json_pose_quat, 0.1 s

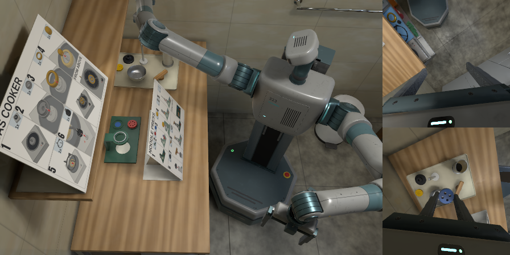R -42 -803 235, -1 0 -100, 6 100 0, 48. L 646 161 347, 0 0 -100, 0 100 0, 128. Base. Camera 1101 -14 1505, -50 -22 -84, -45 89 4
{"right": {"position": [-0.042, -0.803, 0.235], "rotation": [0.003, -0.030, -1.000, 0.002], "gripper": 0.048}, "left": {"position": [0.646, 0.161, 0.347], "rotation": [0.001, 0.001, -1.000, 0.000], "gripper": 0.128}, "base": [0.000, 0.000, 0.000]}

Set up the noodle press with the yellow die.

{"right": {"position": [0.027, -0.789, 0.224], "rotation": [0.000, -0.043, -0.999, -0.004], "gripper": 0.039}, "left": {"rotation": [0.000, 0.000, -1.000, 0.000]}}
